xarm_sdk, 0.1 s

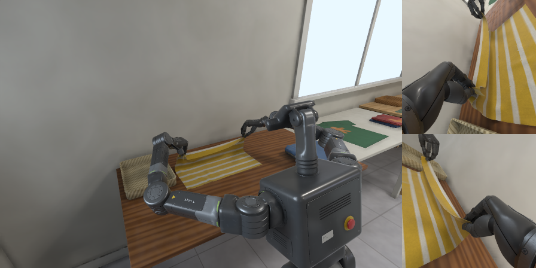R 690 -207 137, 31 34 -89, 59 66 46, 0, tips 17 37 125, 21 51 126, 4 49 126, -13 47 121, -28 49 109. L 693 213 125, 35 -16 -92, -37 88 -30, 0, tips 15 -41 123, 21 -51 126, 4 -50 125, -12 -47 122, -28 -49 109. Base. Camera -272 541 701, 83 -38 -41, -44 -90 -5
right.set_servo_cartesian([690.1, -206.9, 136.9, 152.4, 0.3, 137.9])
right.set_gripper_position(0)
right.move_thumb(16.6, 37.3, 125.1)
right.move_index(21.2, 51.0, 125.9)
right.move_middle(4.2, 48.9, 126.3)
right.move_ring(-12.6, 47.0, 121.2)
right.move_little(-27.9, 48.8, 109.4)
left.set_servo_cartesian([692.8, 213.1, 125.0, -162.2, 14.3, -152.7])
left.set_gripper_position(0)
left.move_thumb(14.7, -40.7, 123.4)
left.move_index(21.3, -51.2, 125.9)
left.move_middle(4.0, -49.7, 125.3)
left.move_ring(-12.4, -47.1, 121.8)
left.move_little(-27.8, -48.8, 109.4)
base.move(0.0, 0.0, 0.0)

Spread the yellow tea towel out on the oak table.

right.set_servo_cartesian([665.7, -206.6, 123.7, 152.0, -0.1, 137.9])
right.move_thumb(21.6, 83.1, 97.2)
right.move_index(18.1, 24.6, 111.6)
right.move_middle(5.5, 34.9, 118.0)
left.set_servo_cartesian([669.6, 214.0, 113.9, -161.9, 14.6, -154.6])
left.move_thumb(21.2, -80.0, 99.5)
left.move_index(18.4, -24.9, 111.9)
left.move_middle(5.1, -37.4, 118.3)
left.move_ring(-12.4, -47.7, 121.8)
left.move_little(-27.8, -49.4, 109.4)
base.move(0.0, 0.1, 0.0)
